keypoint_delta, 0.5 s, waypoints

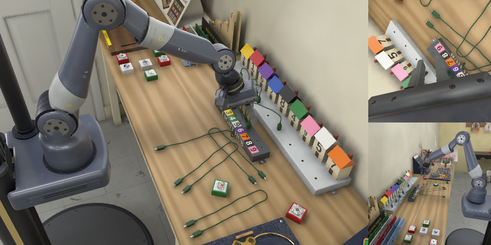R 190 842 873, 42 89 -16, -90 44 7, 22. Base. Camera 1848, 0 70 72, 100 0 0

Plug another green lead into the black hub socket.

R524532480478511486475494454 B500500500
